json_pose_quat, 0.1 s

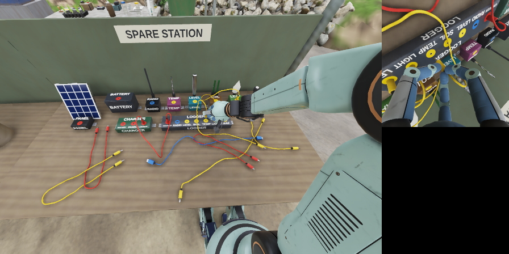R 486 100 97, 55 45 -71, 52 48 71, 8, tips 0 -18 147, 8 3 144, -9 2 144. Base. Head -3 54. Camera 57 206 581, 58 -3 -81, -5 -100 0
{"arm": {"position": [0.486, 0.100, 0.097], "rotation": [0.171, 0.376, 0.844, 0.342], "gripper": 0.008, "thumb": [0.000, -0.018, 0.147], "index": [0.008, 0.003, 0.144], "middle": [-0.009, 0.002, 0.144]}, "base": [0.000, 0.000, 0.000], "head": [-0.050, 0.949]}

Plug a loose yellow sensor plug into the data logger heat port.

{"arm": {"position": [0.485, 0.100, 0.097], "rotation": [0.173, 0.373, 0.842, 0.348], "gripper": 0.000, "index": [-0.003, 0.001, 0.139], "middle": [0.002, 0.001, 0.139]}, "head": [-0.052, 0.947]}
